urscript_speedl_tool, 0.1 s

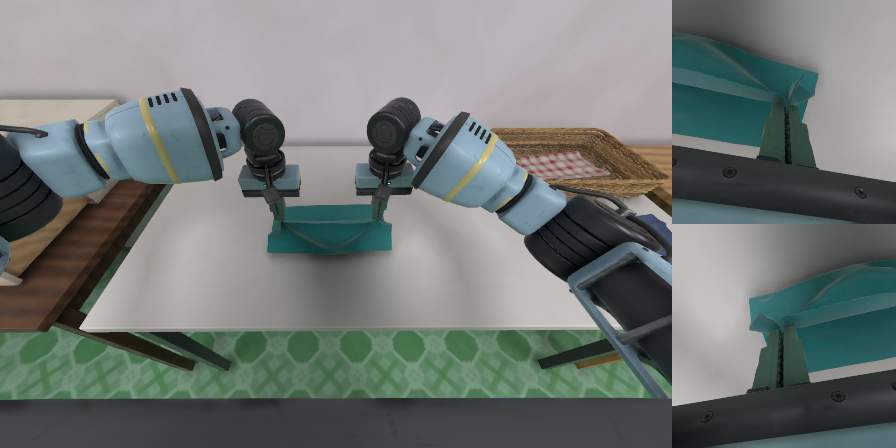R 96 404 375, 0 100 -1, -100 0 -3, 2. L -130 404 370, -1 100 -1, -100 -1 -3, 2. Base. Head 0 50. Camera 544, 0 77 64, 100 0 0

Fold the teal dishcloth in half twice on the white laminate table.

speedl(in_tool([-0.037, -0.003, -0.018, -0.04, 0.34, -0.01]), a=5) # right
rq_move(255) # right
speedl(in_tool([-0.043, -0.005, -0.015, 0.09, 0.23, 0.01]), a=5) # left
rq_move(255) # left
set_base([0.000, 0.000, 0.00])
set_head([0.00, 0.00])
